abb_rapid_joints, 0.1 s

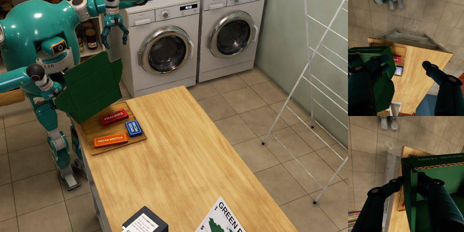R joints 68 57 -45 108 92 -86 -28, 443 -123 974, 0 36 -93, 1 93 36, 3, tips 0 -10 145, 12 10 146, -12 10 146. L joints 91 75 -44 116 108 -104 -32, 390 212 1149, 13 -9 -99, 18 98 -7, 70, tips 0 44 146, 12 -43 147, -12 -42 147. Torso joints 478. Base. Camera 1761 -600 2044, -57 49 -65, 65 76 0
T_ROB_R: MoveAbsJ [68.2,57.0,-45.0,107.8,92.4,-85.7,-28.2], vmax, fine, tool0;
T_ROB_R: g_MoveTo 3.4;
T_ROB_R: Set_thumb [0.0,-10.2,145.1];
T_ROB_R: Set_index [11.5,10.4,146.0];
T_ROB_R: Set_middle [-11.5,10.3,146.3];
T_ROB_L: MoveAbsJ [91.4,74.6,-43.7,116.3,108.2,-104.0,-32.5], vmax, fine, tool0;
T_ROB_L: g_MoveTo 69.7;
T_ROB_L: Set_thumb [0.0,44.2,145.9];
T_ROB_L: Set_index [11.5,-42.8,146.7];
T_ROB_L: Set_middle [-11.5,-42.5,146.8];
Set_torso [478.0];
Set_base [0.0,0.0,0.0];

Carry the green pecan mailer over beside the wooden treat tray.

T_ROB_R: MoveAbsJ [68.1,57.0,-44.9,107.9,92.3,-85.5,-28.3], vmax, fine, tool0;
T_ROB_R: g_MoveTo 0.0;
T_ROB_R: Set_thumb [0.0,10.4,134.9];
T_ROB_R: Set_index [11.5,-10.6,134.8];
T_ROB_R: Set_middle [-11.5,-13.3,132.6];
T_ROB_L: MoveAbsJ [91.3,74.6,-43.7,116.3,108.1,-104.0,-32.6], vmax, fine, tool0;
T_ROB_L: Set_thumb [0.0,44.3,145.9];
T_ROB_L: Set_index [11.5,-42.9,146.7];
T_ROB_L: Set_middle [-11.5,-43.0,146.7];
Set_base [0.8,-28.8,1.5];
